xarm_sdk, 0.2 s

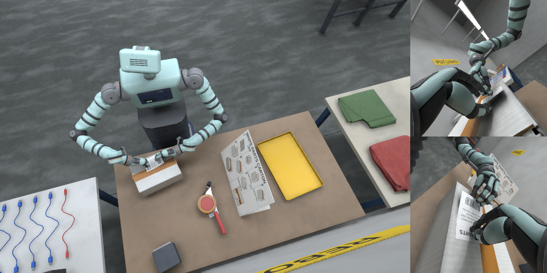R 421 -143 126, 4 17 -98, 24 95 18, 0, tips 13 42 101, 20 45 106, 3 39 104. L 401 -62 141, 7 -72 -69, -21 67 -71, 25, tips 13 -19 104, 18 -56 105, 3 -56 105. Base. Camera 952 133 1480, -43 7 -90, 21 98 -2
right.set_servo_cartesian([421.4, -143.3, 125.9, 169.7, -0.1, 165.6])
right.set_gripper_position(0)
right.move_thumb(12.6, 42.1, 101.2)
right.move_index(19.6, 45.1, 105.7)
right.move_middle(3.4, 39.4, 103.9)
left.set_servo_cartesian([400.7, -61.9, 141.2, -134.2, -5.9, -168.4])
left.set_gripper_position(260)
left.move_thumb(12.6, -18.6, 103.9)
left.move_index(18.0, -55.8, 105.2)
left.move_middle(3.4, -55.9, 105.1)
base.move(0.0, 0.0, 0.0)

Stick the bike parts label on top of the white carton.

right.set_servo_cartesian([421.3, -143.3, 124.7, 169.8, -0.1, 165.6])
right.move_thumb(11.4, 40.0, 102.0)
right.move_index(18.6, 44.1, 105.9)
right.move_middle(3.3, 40.6, 105.3)
left.set_servo_cartesian([400.5, -60.5, 142.6, -134.2, -5.9, -168.4])
left.set_gripper_position(269)
left.move_thumb(12.6, -18.6, 104.9)
left.move_index(18.0, -56.3, 105.1)
left.move_middle(3.4, -56.2, 105.2)
base.move(-0.1, 0.2, 0.0)
